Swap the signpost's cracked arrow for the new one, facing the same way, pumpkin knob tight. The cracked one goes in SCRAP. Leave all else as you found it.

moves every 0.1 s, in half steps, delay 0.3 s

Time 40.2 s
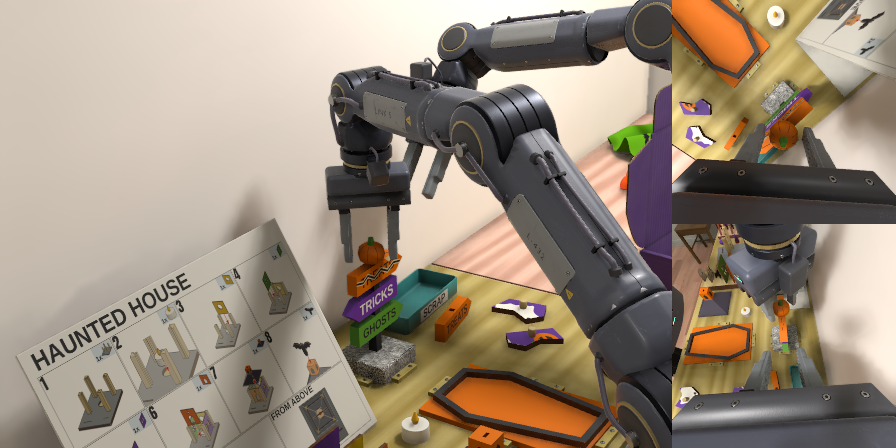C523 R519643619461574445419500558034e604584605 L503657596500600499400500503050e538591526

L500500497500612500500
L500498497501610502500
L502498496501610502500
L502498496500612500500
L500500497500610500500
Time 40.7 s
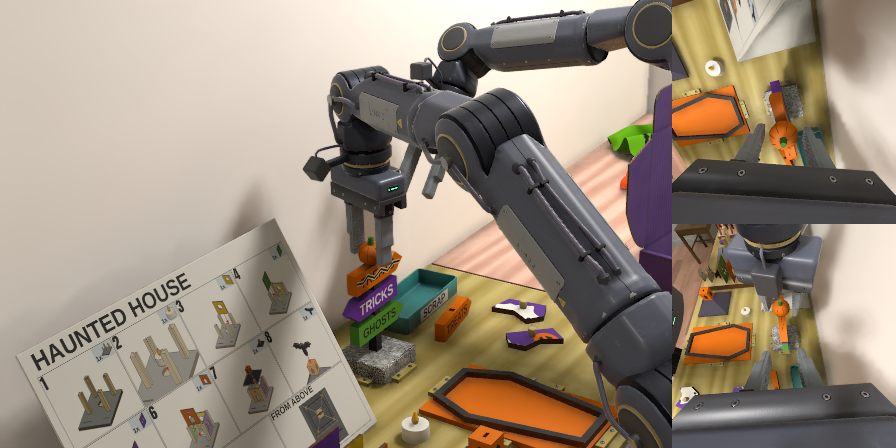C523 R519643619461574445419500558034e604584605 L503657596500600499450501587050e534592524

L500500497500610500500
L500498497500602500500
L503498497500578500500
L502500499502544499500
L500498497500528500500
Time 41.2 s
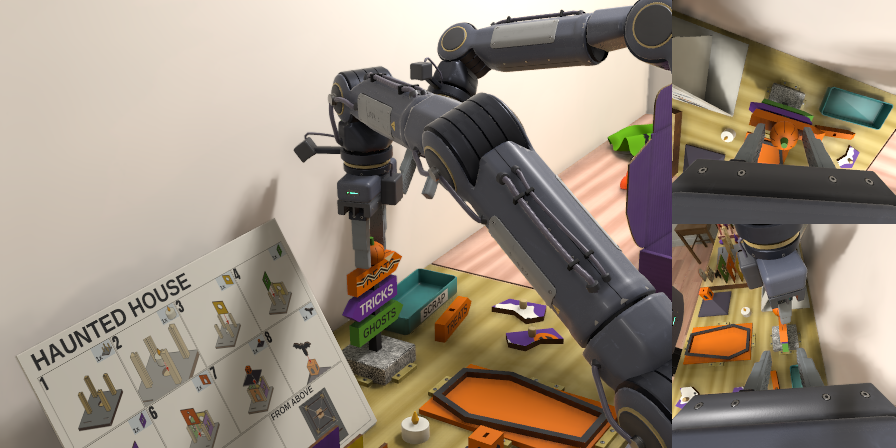C523 R519643619461574445419500558034e604584605 L502657596499600500546500589050e531593522

L500498497500526500500
L503498497500526500500
L500500497500526500500
L502500496500526500500e489512499
L502500496500526500500e465528492
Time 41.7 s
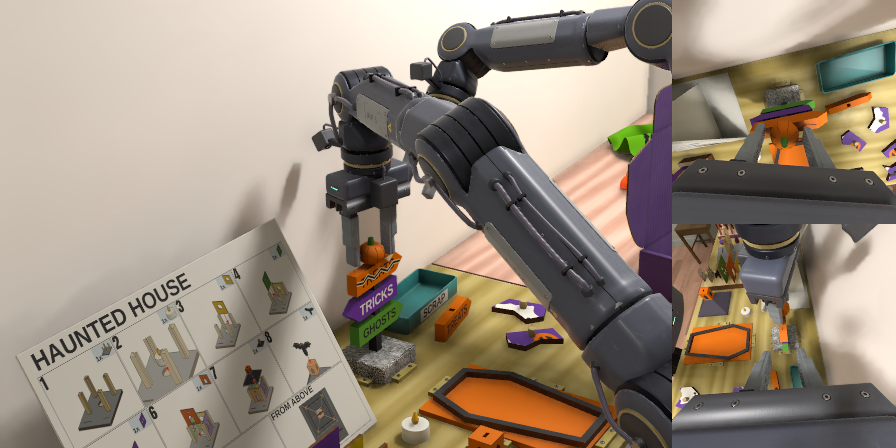C523 R519643619461574445419500558034e604584605 L502656596500600500580501560050e529594522

L500498497500520500500e457536488
hold
L500498497
hold
hold
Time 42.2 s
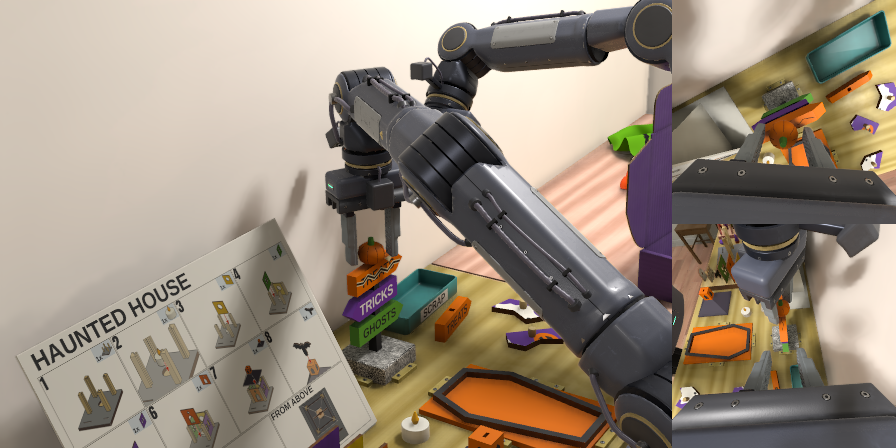C523 R519643619461574445419500558034e604584605 L503657596500600500592501539050e524598520

L500498497502500499478
hold
hold
hold
hold
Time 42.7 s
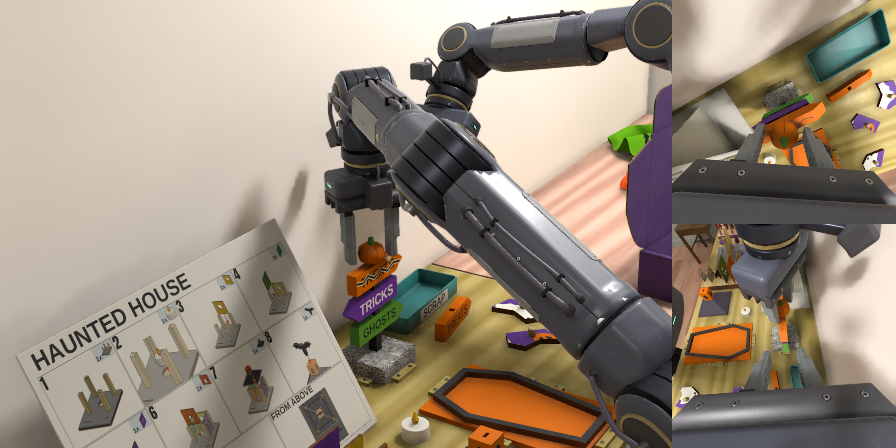C523 R519643619461574445419500558034e604584605 L503657596500600500593500538050e523598520

hold
hold
L500498497500500500492
L500498497500476500500
L500498497500432500500
L500498497500402500500
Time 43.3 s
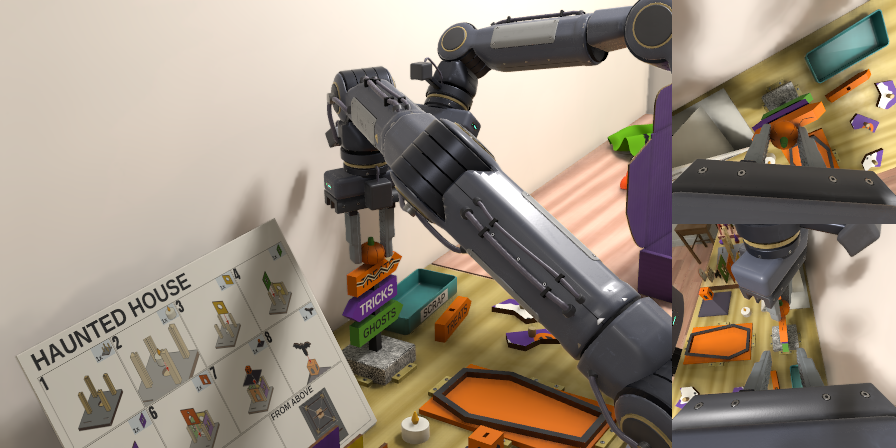C523 R519643619461574445419500558034e604584605 L503656596500600500593500538035e523598520

L500498497498392501500
L500498497498390501500
L502498496498390501500
L502498496498388501500
L502498496498390501500
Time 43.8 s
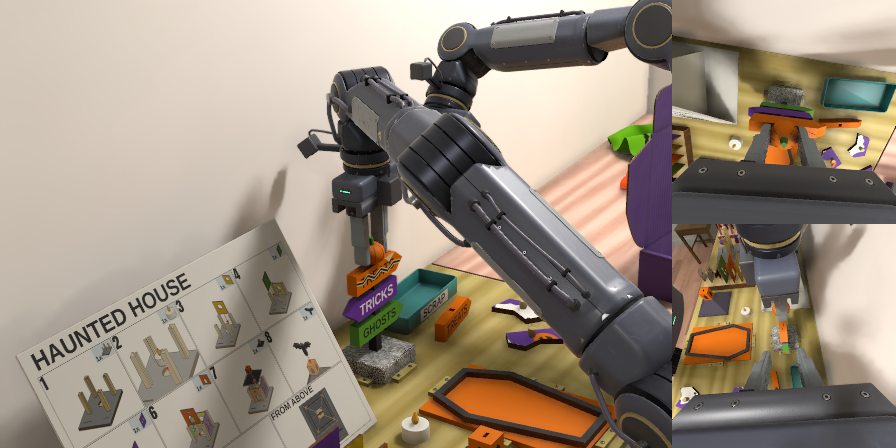C523 R519643619461574445419500558034e604584605 L503656596500600500546500589035e524597520

L500498497500390500500
L500498497500388500500
L500498497500390500500
L500498497500388500500
L500498497500390500500
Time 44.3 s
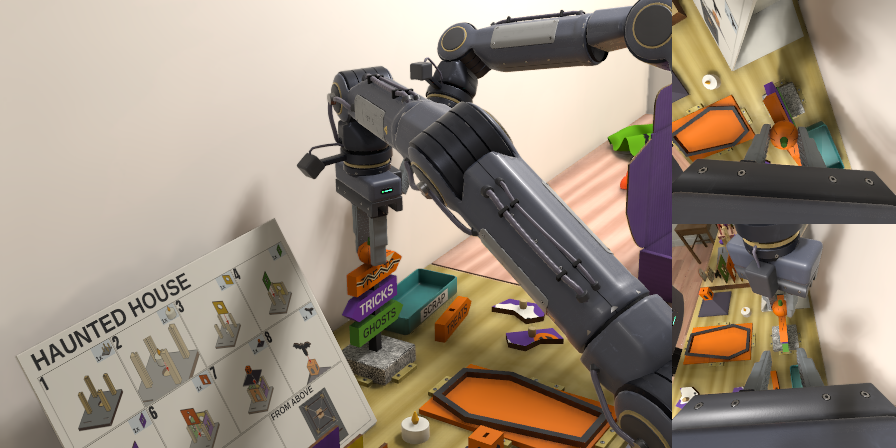C523 R519643619461574445419500558034e604584605 L503656596500600500449500586035e528595521

L500498497500388500500
L500498497500390500500
L500498497500390500500
L500498497500390500500
L500498497500388500500
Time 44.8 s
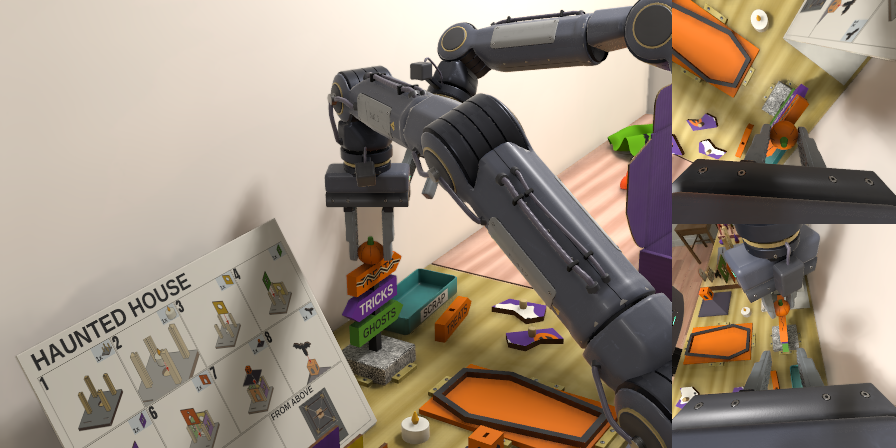C523 R519643619461574445419500558034e604584605 L503656596500600500400500503035e531593522

L500498497500390500500
L500498497500390500500
L500498497500390500500
L500498497500390500500
L500498497501390502500e507500505
